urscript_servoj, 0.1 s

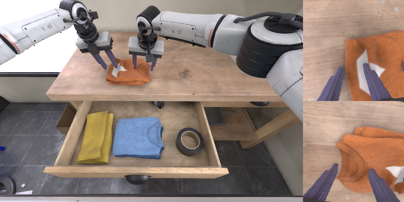R joints 94 -2 -103 49 -91 63 -125, 663 39 200, 38 13 -92, 0 99 14, 71. L joints 88 28 -87 56 -92 74 29, 673 205 201, 26 -14 -96, -1 -99 14, 46. Torso joints 349. Base. Head 0 52. Camera 145 0 590, 62 0 -79, 0 -100 0
servoj([1.6473, -0.0434, -1.8042, 0.8474, -1.5871, 1.1030, -2.1759]) # right
rq_move(113) # right
servoj([1.5430, 0.4820, -1.5268, 0.9825, -1.6115, 1.2864, 0.5108]) # left
rq_move(164) # left
set_torso([0.349])
set_base([0.000, 0.000, 0.0000])
set_head([0.0015, 0.9064])

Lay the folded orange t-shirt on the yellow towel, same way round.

servoj([1.6346, -0.0430, -1.8110, 0.8493, -1.5959, 1.0889, -2.1699]) # right
servoj([1.5298, 0.4817, -1.5294, 0.9825, -1.6170, 1.2725, 0.5111]) # left
set_head([0.0025, 0.9065])
